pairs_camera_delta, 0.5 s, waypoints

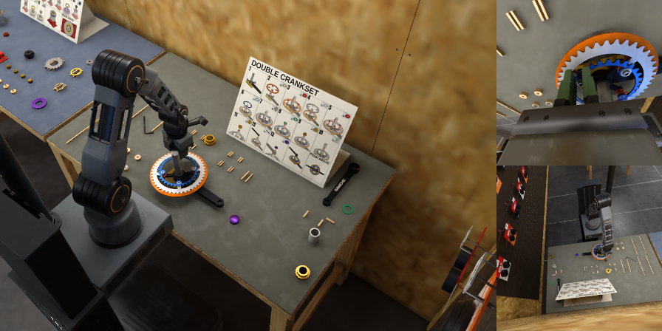R -230 -44 1577, 0 63 78, 72 54 -43, 14. Base. Camera 1273, 0 -63 -78

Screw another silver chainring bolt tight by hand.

position x=-15 y=-3 z=+2 rotation rx=-0.2 ry=-37.2 rz=-46.7 grip=+1 | base forward=+0 left=+0 turn_left=+0.0
